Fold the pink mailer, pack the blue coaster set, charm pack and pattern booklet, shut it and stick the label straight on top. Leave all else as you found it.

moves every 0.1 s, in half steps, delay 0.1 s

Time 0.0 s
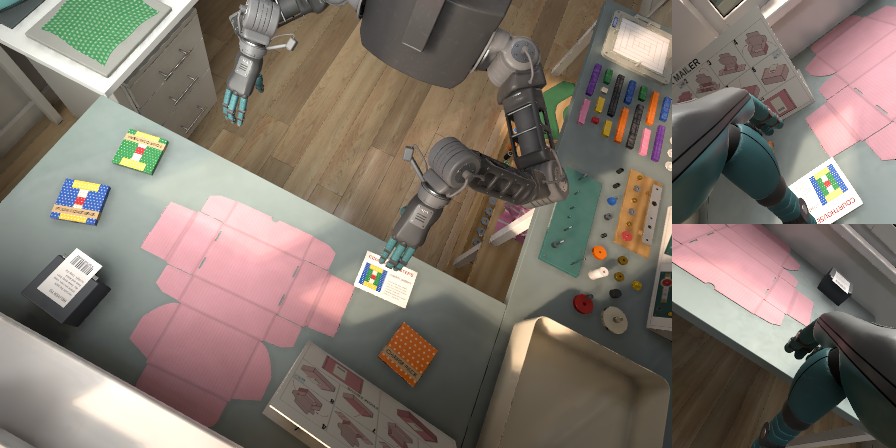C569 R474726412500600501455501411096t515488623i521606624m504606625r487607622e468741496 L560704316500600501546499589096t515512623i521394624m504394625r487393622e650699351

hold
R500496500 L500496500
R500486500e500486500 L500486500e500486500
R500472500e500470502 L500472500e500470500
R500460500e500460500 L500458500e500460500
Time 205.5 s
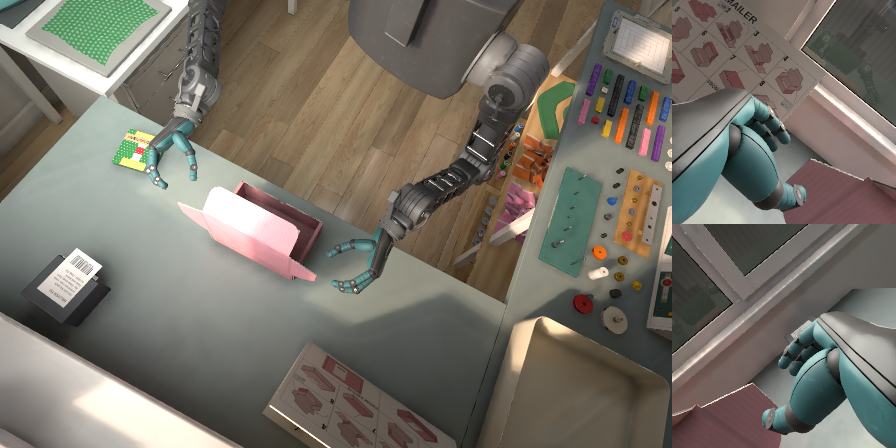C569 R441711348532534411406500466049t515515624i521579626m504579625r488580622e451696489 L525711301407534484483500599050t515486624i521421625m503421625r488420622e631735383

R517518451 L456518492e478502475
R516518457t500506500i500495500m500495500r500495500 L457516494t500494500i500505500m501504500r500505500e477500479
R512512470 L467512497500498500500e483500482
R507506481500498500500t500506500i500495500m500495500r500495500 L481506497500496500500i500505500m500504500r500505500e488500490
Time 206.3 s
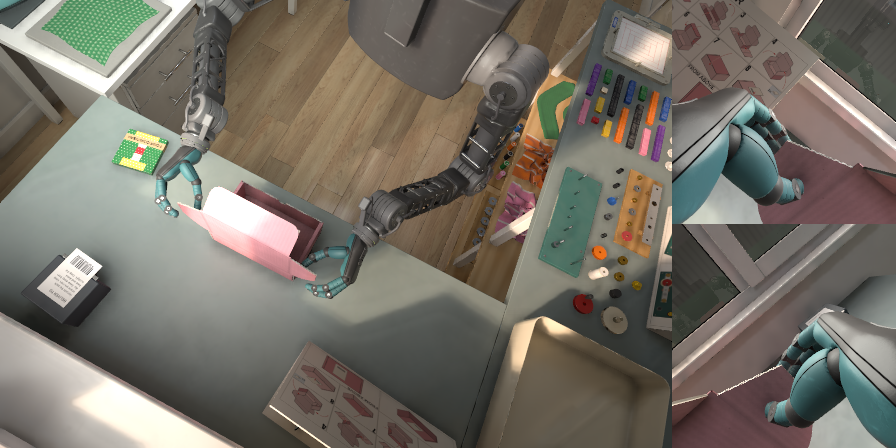C569 R446716334533534412406500465033t515523625i521570626m504571626r488571622e453704475 L513716298408534483481500598035t515478624i521429626m504427625r488428622e625735375

R505502509500506500500t500505500i500494500m500494500r500495500 L503500508500494500500t500496500i500505500m500504500r500505500e506500499
R510500511500508498500t500505500i500494500m500494500r500495500 L503500510500492500500i500506500m500504500r500506500e501502506
R512500510500510500500t500505500i500494500m500494500r500497500 L504500514500488500500t499496500i500506500m500504500r500506500e494504515
R512500512500512500500t500505500i500494500m500494500r500500499 L502500516500486500500t499496500i500506500m500504500r500506500e491504520
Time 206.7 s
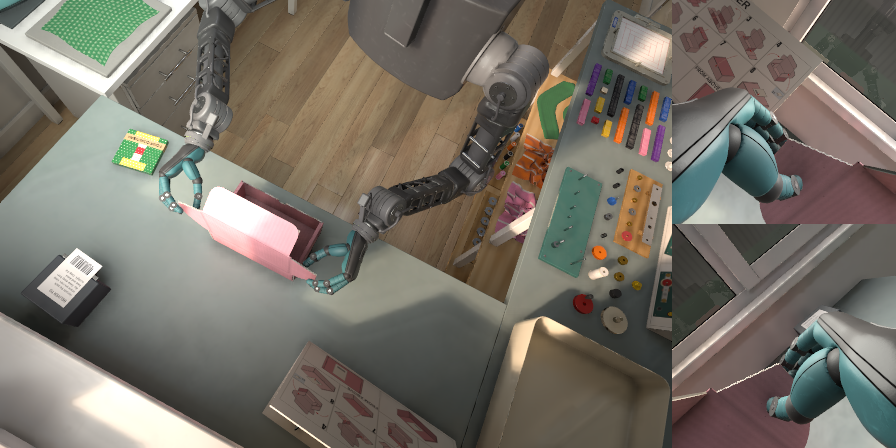C569 R446716336529534410405500469020t515528625i521563626m504564626r488566622e455706477 L514716300409535478477500597026t516475624i521435626m504432625r488434622e625735376

R514502512500514500500t500505500i500494500m500494500 L502502514500486500500t500496500i500506500m500504500r500501500e489504520
R514500512500514500500t500505500i500493500m500494500r500501500 L502500514500486500500t500496500i500506500m500504500e488504518
R516500510500514498500t500501499i500497499m500498499 L500500516500486500500t500501500i500506500m500504501e488502518
R516500510500514500500t501510497i500493497m501497498r500499500 L500500516500486500500m500504500r500500499e488502516
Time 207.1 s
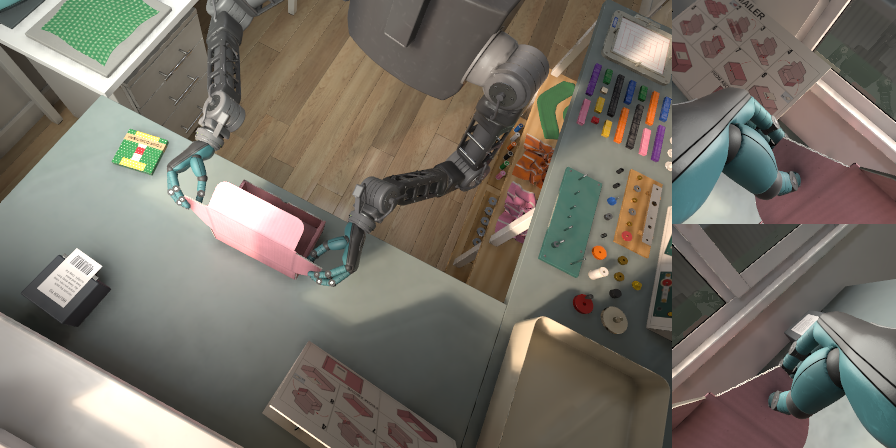C569 R449716338520534408402500479009t515533625i521557627m504558626r488566621e459710477 L515716302411535469467500594015t515470624i521443626m504437625r488437622e623736380

R515500508500514500500t502520493i499489495m501495497r500497499 L498500514500488502500i499501499m500505500e488502512
R515500504500514500500t503525490i499486494m501492496r500496499 L497500510500488502500m500505500e487502508
R510500501m500492496 L497500507500492500500m500505500e488502504
R504500499500504500500m500491496 L497500505m500505500e494500501
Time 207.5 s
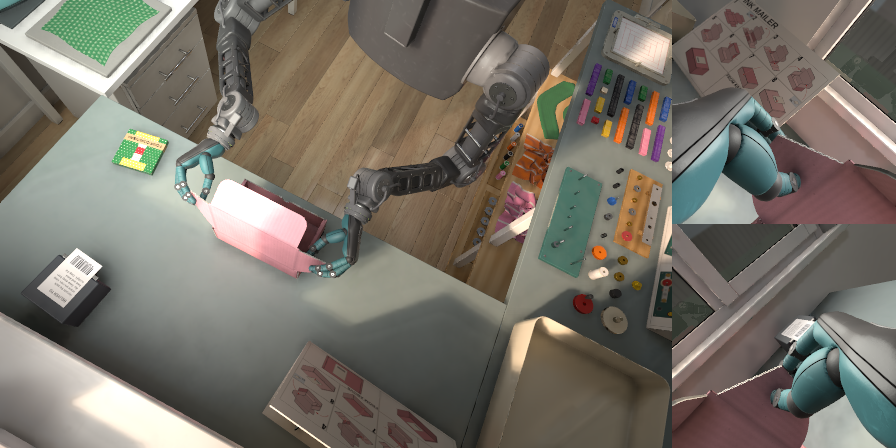C569 R451716340510534407401500489003t515537624i520553625m504557625r487565621e463715476 L515716305415534461458500591014t515472624i521444626m504443625r488437621e621736383

R506504501500506500500r500497499 L495504509500494500500t500498500m500503500e494500503
R513510504500512500500t504521491 L496510515500488500500t501489498i500505498m500501499r500501500e491500505
R523514505500516500500 L493512521500484500500t502483496i500509497m500502498r500502500e486502504
R533516503500518500500 L490512528500482500500t502479493i499512495m500505496r500503499e482502499
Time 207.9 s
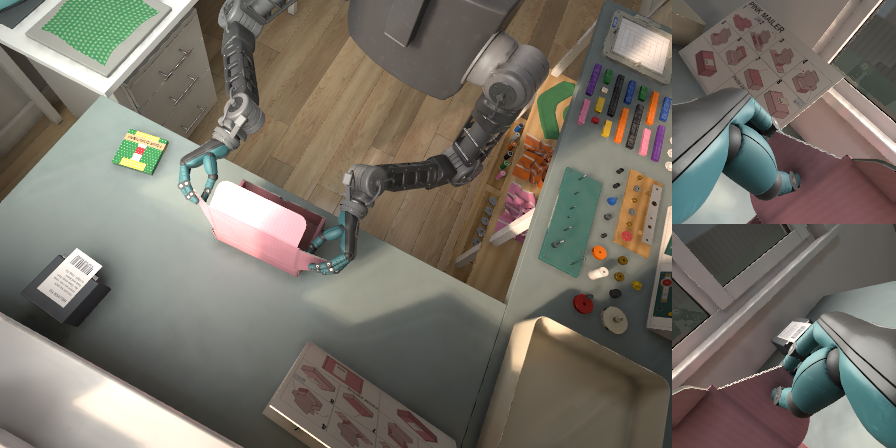C569 R452716341505534406400500494000t515539623i521552624m504556625r487563621e466717476 L514716306417534456453500588010t515470624i521444625m504447626r488437621e619736384

R536514499502518498500 L484508529500484500500t501481493i499511496m500508496r500503499e478500489
R540510494502516498500t501517493i499487495m501491496 L480504529500486500500m501510495r500503499e473498482
R541510488502514498500 L475504526502486500500i500512496m501512495e469498478
R536510485500512498500t500515494i499485493 L471504522502486500500t499487495i499514495e462496477
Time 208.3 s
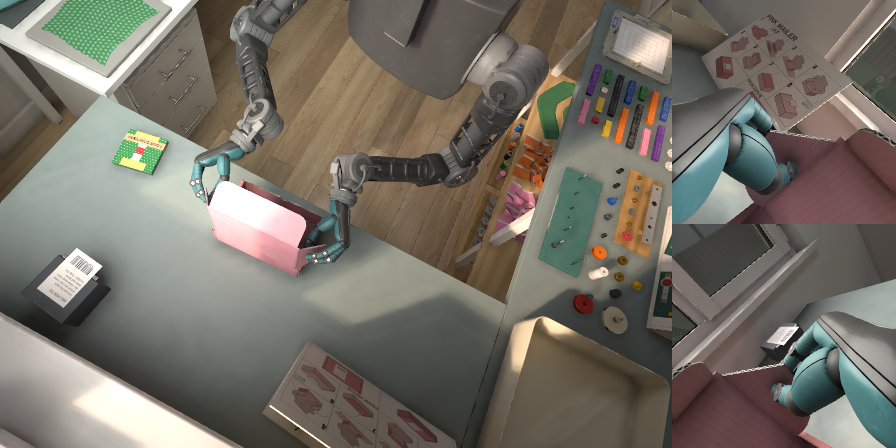C569 R458717341493534406400500507000t517542622i521554625m504556625r487561620e473723471 L512717312423534446442500582000t517460622i520447624m504446625r488440621e615736382

R530508484500510500500m500494497 L468502519500488500500m501511495e463496481
R526506484502508500500t499518492m500496498 L470502514500492500500e466496485
R524508482502506498500 L471504512502494500500t499485494i501513494m501508496e469496484
R524508484i501486494 L475504510e478496485
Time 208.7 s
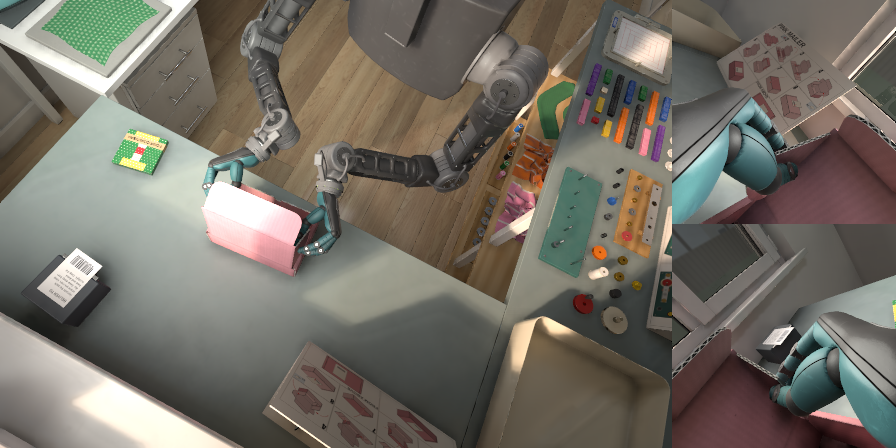C569 R463717339484533407401500517000t517539623i519554625m505554624r487561620e479727464 L508717315429534438435501576000t517462623i519448625m504449624r488441620e608735378

R522512497498496500500 L486506516500504502500e499498494
R523518509496492501500 L497512525497508505500t501482492i498513494m500506497e518502501
R527524520492492499500t497517493m500492497 L504520532495508507500
R528530524490492499500 L507526533495506509500
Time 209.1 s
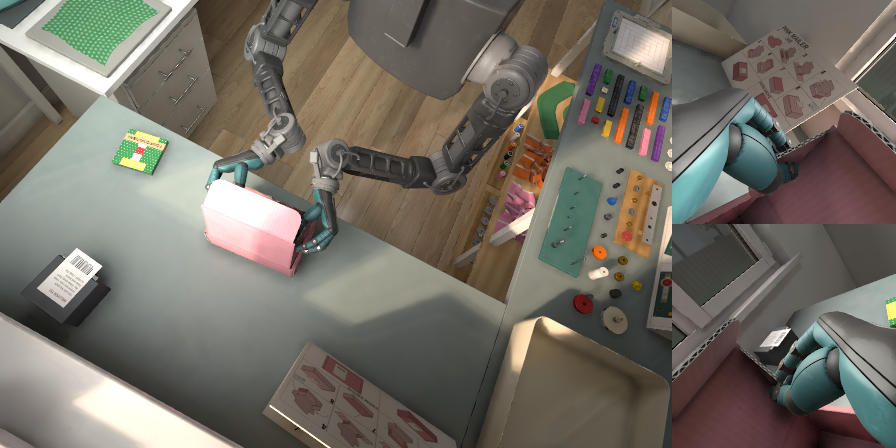C569 R465718339481532407402499520002t518540623i520558626m505556625r487561620e481728464 L507718317430532436433501574000t517461623i522446625m504447625r488441620e608735376

R530536524490492499500 L511534533495504509500
R528540524492492501500 L511540533495504507500t501484493i500514494m501509496
R525540521492492501500e503498536 L512544529495504505500
R521540517492494499500e501496532 L513544522495504507500
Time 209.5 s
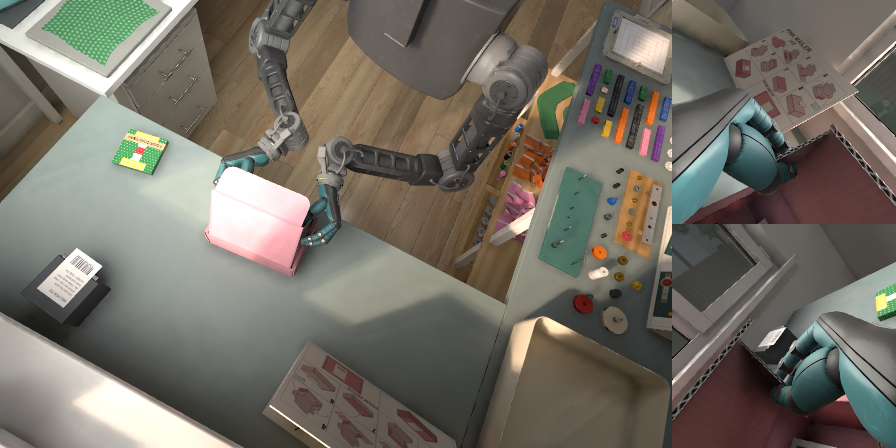C569 R468723346481524405402499519002t516540623i521559626m504555625r487561620e484729473 L510723323427523436434500575000t517461622i520446625m504446626r488441620e615736379

R516536516492494499500 L513542518497504507500
R512532514494494501500i499480492m500494497 L512538514498502502500
R509522509 L510528511
L503516506504504499500
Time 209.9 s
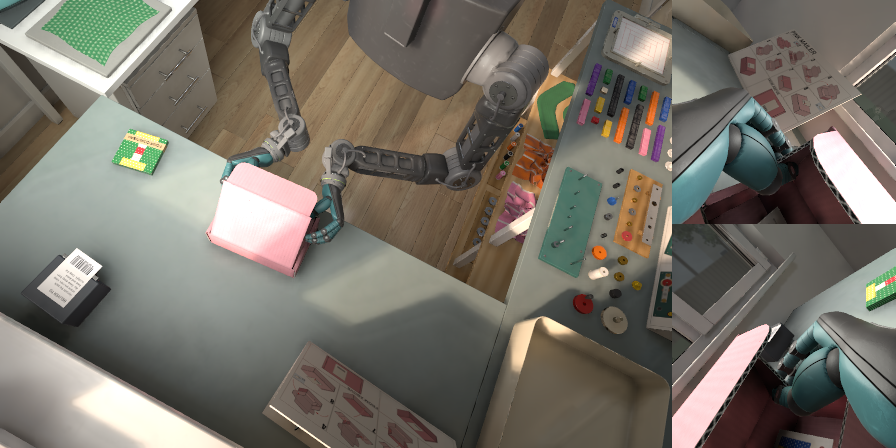C569 R470730350482517403402500518001t515540623i521557626m504554625r487561620e485729479 L513729326426516435434501575000t518461622i521447625m505446626r488441620e620736380

L500510502
hold
Rt501513495i498486495m500497499
Rt500505499i499495499m500499500 Lt499483493i499512495m500510495
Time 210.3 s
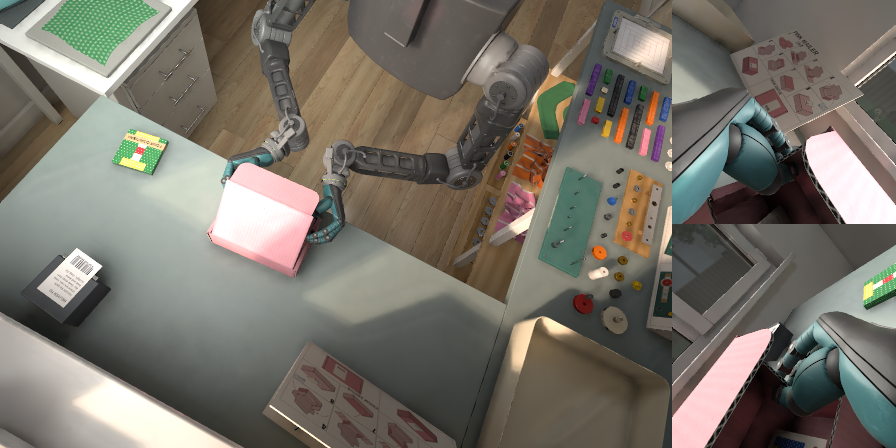C569 R470731351483517403402500518000t515540623i522557626m504553624r488561620e485728480 L513730327426516435434500575000t518461622i521447625m505446626r488441620e620736380

Rt500499500i500501500m500501500r500501500
Rt500497500i501503500m500503500r500504500
Rt500495500i501504500m500505500r500506500
Rt500482500i500513499m500516500r500512501
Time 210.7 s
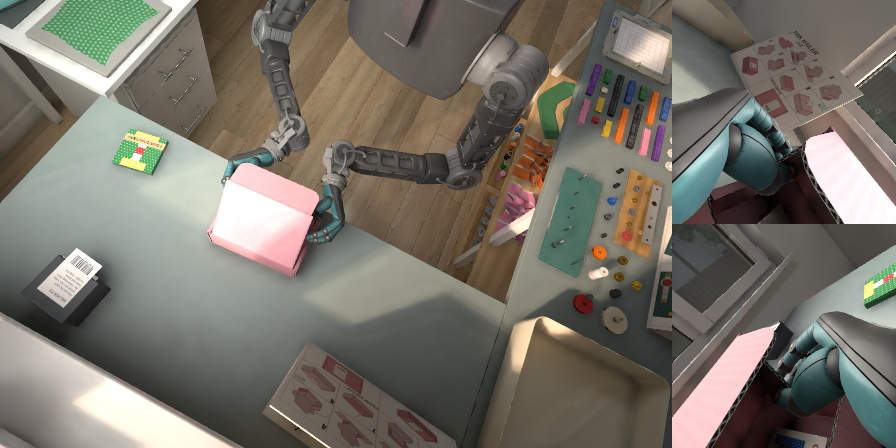C569 R471731350483517403401500517005t515537623i522560626m504555624r488563620e485728480 L513730327426516435434500575000t517462622i521447625m505446626r488441620e620736380

Rt500485501i500516499m500516501r500513501
Ri499515498m500513501r500512501
Rt500496500r500506501
Ri499500500m500503500r500499500
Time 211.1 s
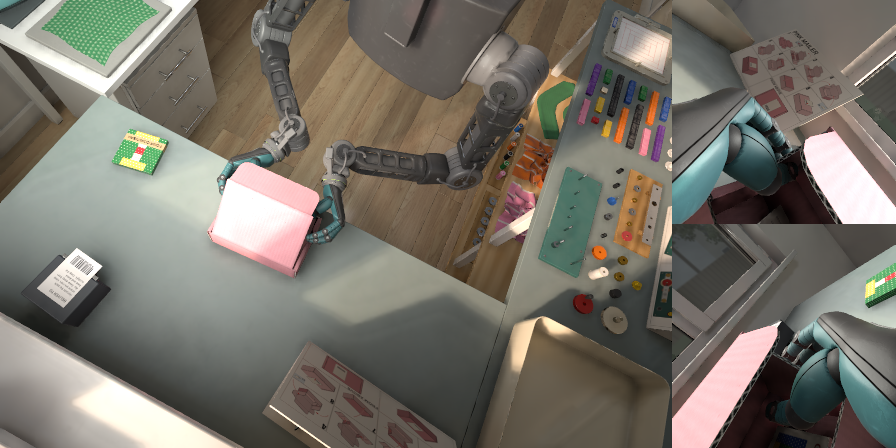C569 R471731350484517403401500516038t514522624i521577625m504573625r487578621e485728480 L513730327426516435434500575000t517461622i520447625m504446626r488441620e620736380

Ri500496501r500495500
Ri500495501
Rm500499500
R503500504
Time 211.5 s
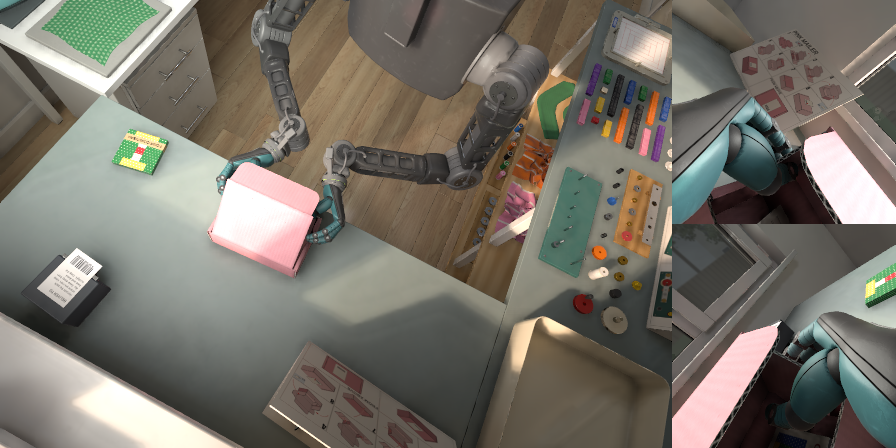C569 R471731350484517403401500516040t514521624i521575625m504575625r487574622e485728480 L513730327426516435434500575000t517461622i521447625m504446626r488441620e620736380

R503498510i500498500m501498500
R501498522i500497500 Lt499483493m500511494
R499496536
R496492557i500499500m500499500
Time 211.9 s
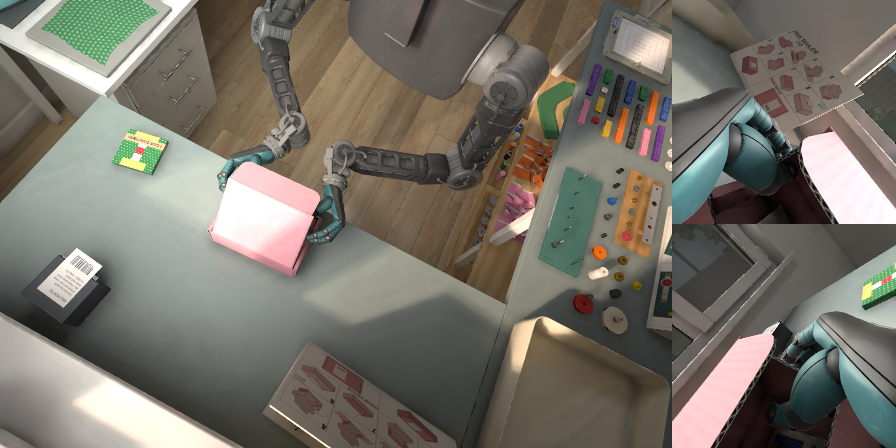C569 R471731353484517403401500516038t514520624i521573625m505574626r487574622e484728482 L513730327426516435434500575000t517462622i520447625m504446625r488441620e621736380

R490488570
R470482575i500501500e495470577
R449478568t501494501i500507500m499506500r500506500e509470579
R443476538509492507500t501488501i500513500m499512500r500512500e496470557
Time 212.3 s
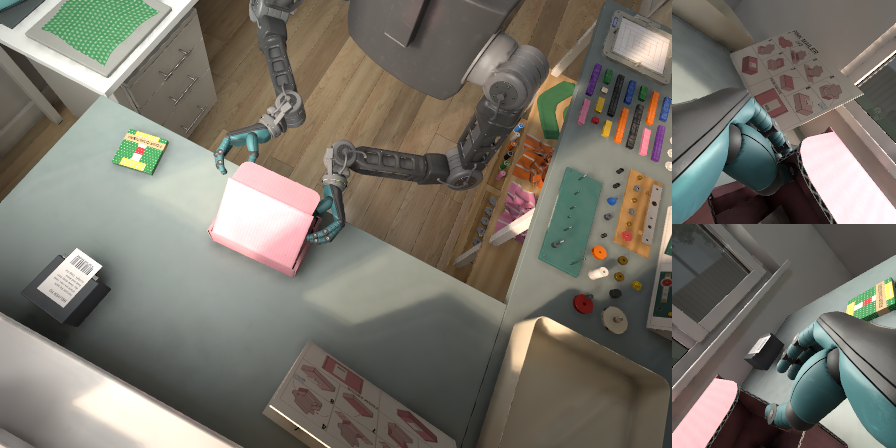C569 R467727368484518403401500516038t514520624i521573625m504573625r487574622e483723496 L513730327426516435434500575000t517462622i520447625m503447625r488441620e621736380

R445472508520482513500t500489500m500511500e466466529
R448470491522478515500
R452466489522478515500
R454466486525478517500t500499500
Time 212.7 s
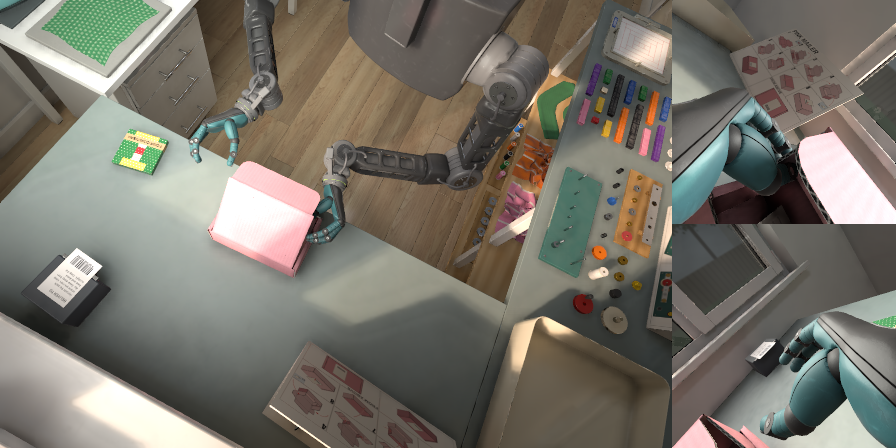C569 R455722369495530405401490502061t515509624i521585625m504585626r487586622e476715504 L513730327426516435434500575000t517462622i520447625m503447625r488441620e621736380

R455462484525478517500
R461458483524478515500 Lt498483493i500511496
R471454482524478515500
R487452482524478515500
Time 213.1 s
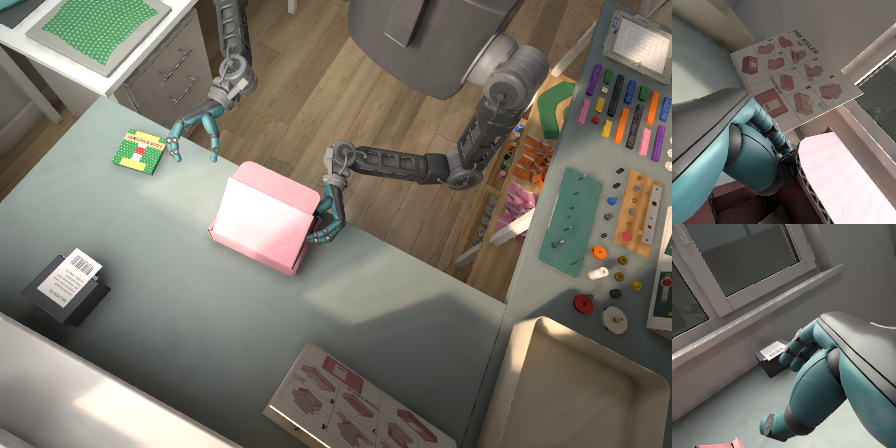C569 R447714366506547412404480483062t515508624i521585625m504585626r487586621e460700503 L513730327426516435434500575000t517462622i521447625m503447625r488441620e621736380

R503452481524478515500
R520456481524478515500 Li498510496
R531462479524478515500
R537468477524478515500
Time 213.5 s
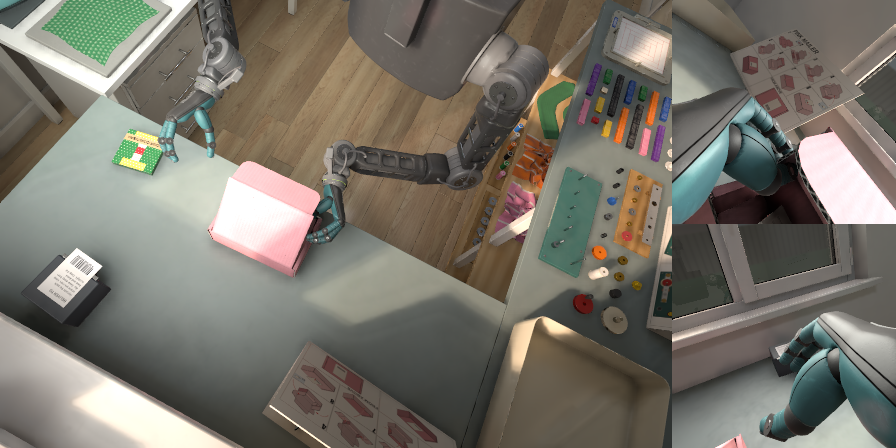C569 R449705362514563423411474463062t515508624i521585625m504585626r487586621e450688499 L513730327426516435434500575000t517462623i521447625m503447625r488441620e621736380

R541472474524478515500
R543476474524478515500
R545480473524478515500e482496442
R545484473525478517500
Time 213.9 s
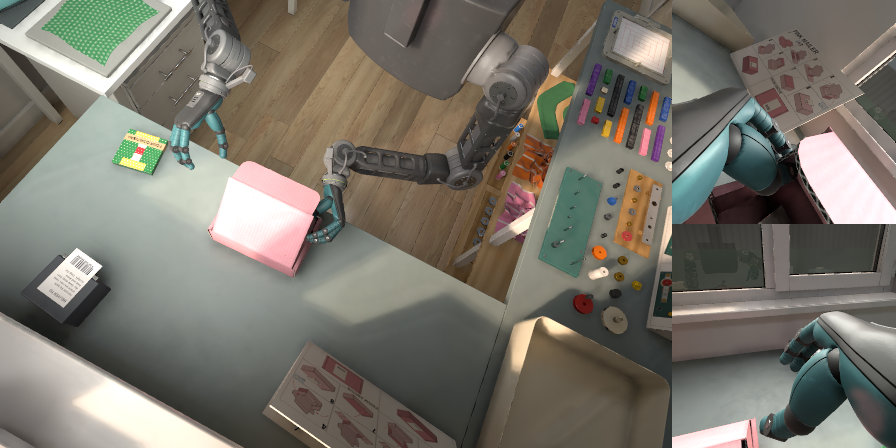C569 R458700357517577439422473444062t515508624i521585625m504585626r487586621e446686489 L513730327426516435434500575000t517462623i521447625m503447625r488441620e621736380

R547490473525478517500
R551496473524478515500
R551498473524478515500
R549502473524478515500
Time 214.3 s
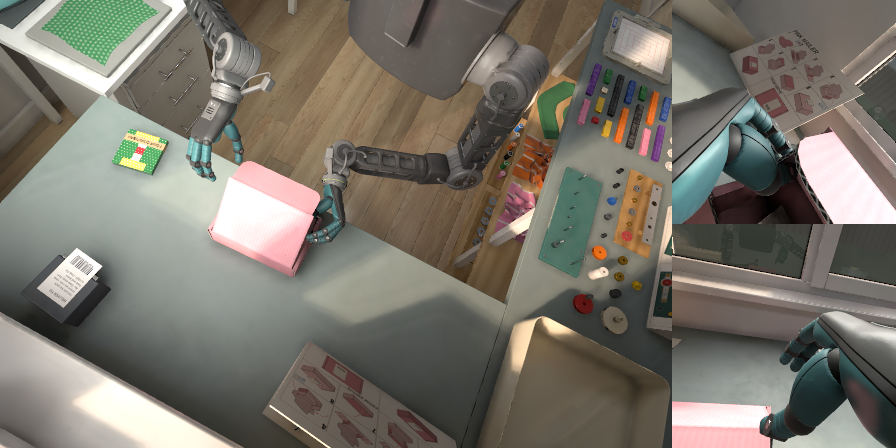C569 R468698351516589457435476427062t515508624i521585625m504585626r487586621e443687474 L513730327426516435434500575000t516462623i521447625m503447625r488441620e621736380

R549502473524478515500
R551504473524478515500
R553506472524478515500
R553508474524478515500
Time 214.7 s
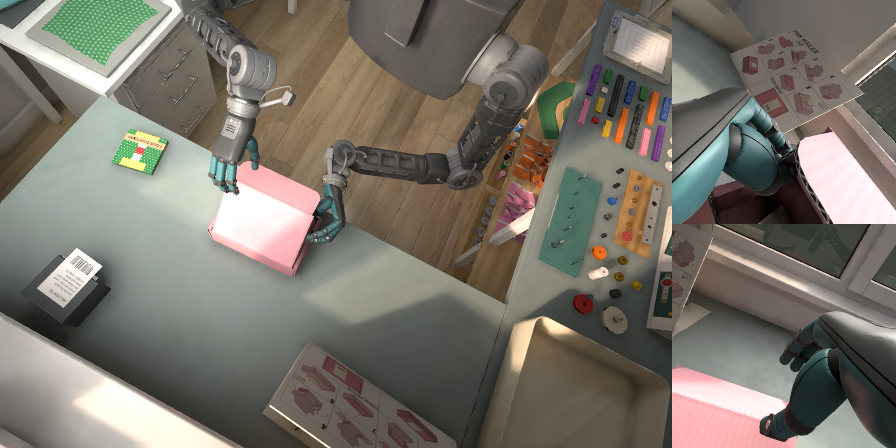C569 R479699346511597477451485414062t515508624i521585625m504585626r487586621e443687457 L513730327426516435434500575000t516462623i521447625m503447625r488441620e621736380

R549508477522478515500
R540508480524476515500e511478436
R528508486522478513500e511476446
R515504492513488508500
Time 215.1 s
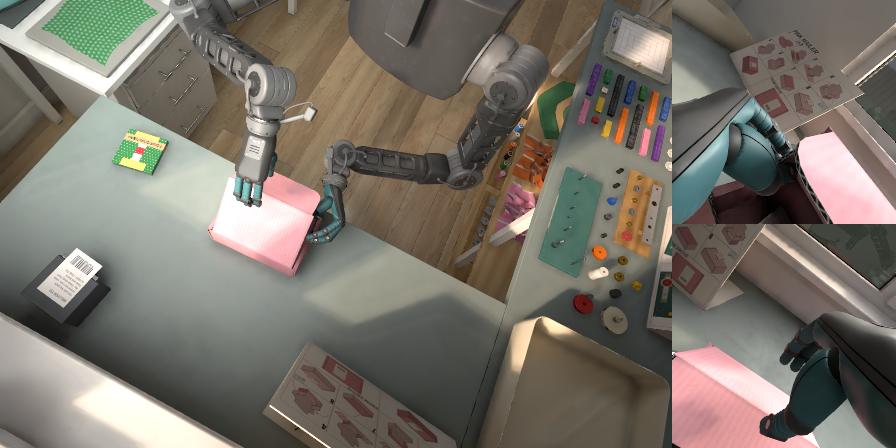C569 R488701342502600496468497405062t515508624i521585625m504585626r487586621e446683441 L513730327426516435434500575000t516462623i521447625m503447625r488441620e621736380

hold
hold
R500500502500500500500
R501506504
R507530519
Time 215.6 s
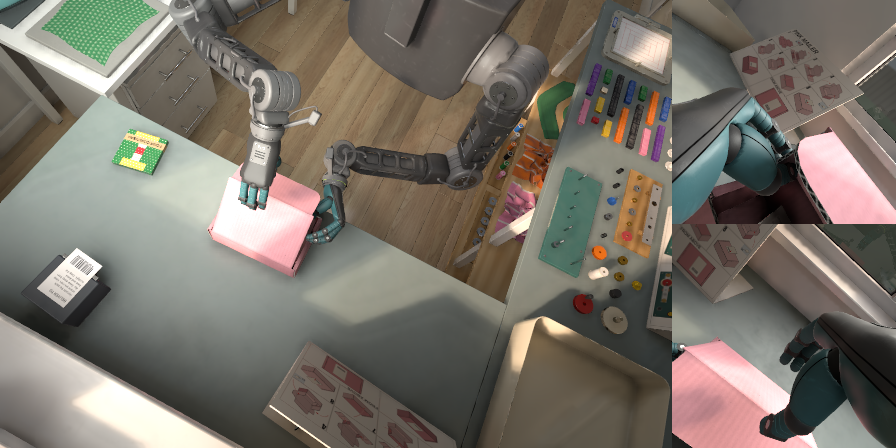C569 R490702342500600500471500404062t515508624i521585625m504585626r487586621e447682437 L513730327426516435434500575000t516462623i521447625m503447625r488441620e621736380

R513552533 Lt497483493m502511493
R509554523
R501542504 Lt498487495i500508497m501508495
R498532498 Lt499496499i500502499m500503499
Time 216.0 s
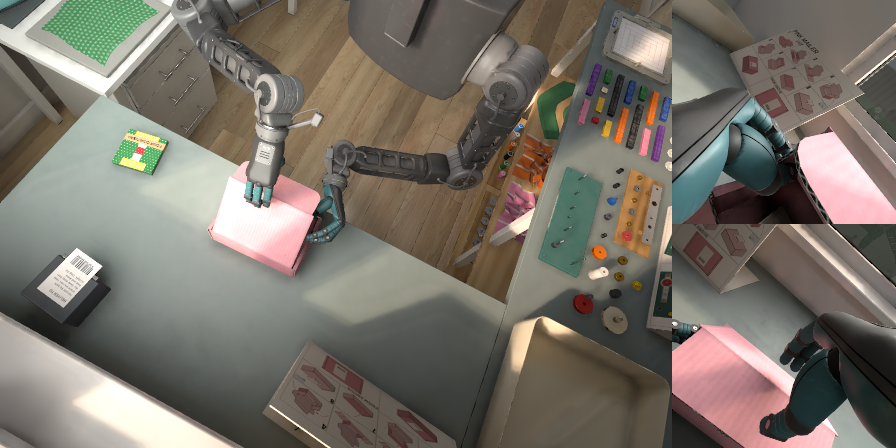C569 R491710346500600500471500404062t515508624i521585625m504585626r487586621e447686442 L513730327426517435434500575000t516462623i521447625m505447625r488441620e621736380

R500524498 Lt500501500i500499500m499499501r500499500
R500514500 Lt500503500i500497500m499496501r500496500
Lt500504500i500495500m499495500r500494500
L502502502t499518501i500484500m499479499r500489501
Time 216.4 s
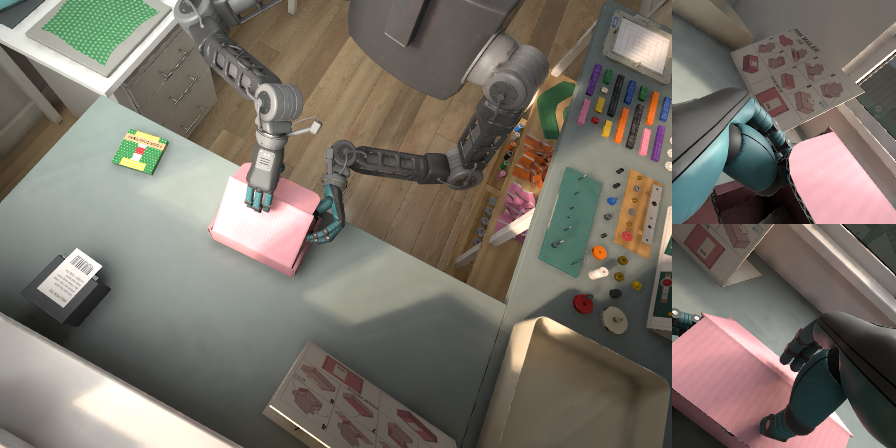C569 R491715346500600500472500404062t515508624i521585625m504585626r487586621e447688443 L513731327425517436435500576004t516464623i521445625m504445626r487440620e621736380

Rt501501500 L507498505500500500500t499514501i500481500m500482500r500488501
L518496514i500487500m501488500r500492501
L531494520m501498500
R500502500 L550492527e549494503
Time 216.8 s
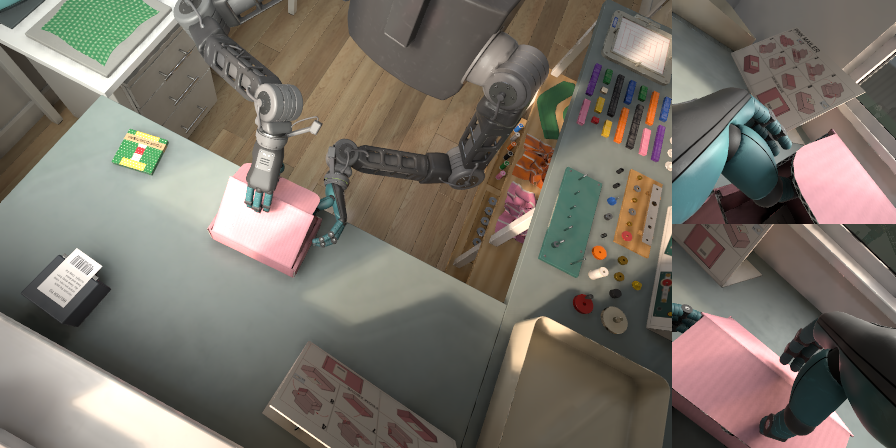C569 R491716346500600500471500404062t515508624i521585625m504585626r487586621e447688443 L515730328425517436435500576037t515479624i521427625m503426625r487427621e623736381

R500504500 L565488529
R500506502 L581482517
R502506502 L589478503500502498500t500505500i500494500m500494500r500493500
R502506502t499500500 L565484491498510486500t500518500i500482500m500482500r500485501
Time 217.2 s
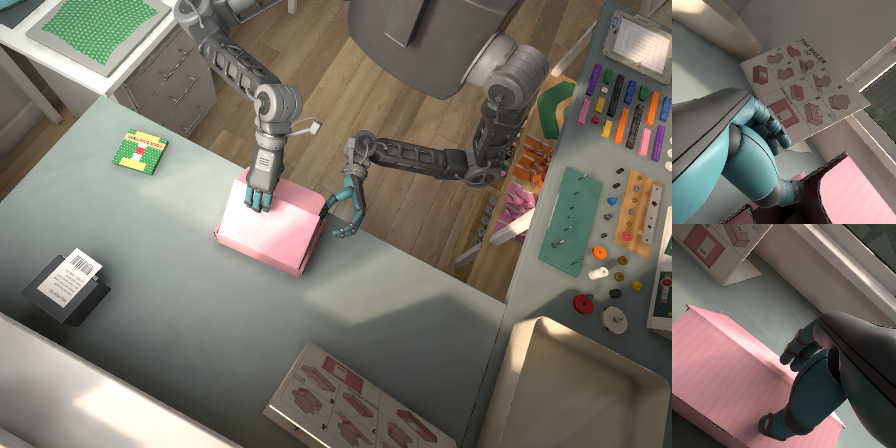C569 R491716346500600500471500404062t516509624i521585625m504585626r487586621e447688443 L529728334425518436435500576039t515480624i521426625m504427625r487426622e636733382

Rt499500500 L532490485497516476500t500525501i500473500m500473500r500478500
R498502500 L516494484496520472500m500478500r500482500e546470455
L514494484496522470500t500512499r500487499
Rt499499500 L516494482496522470500r500493499
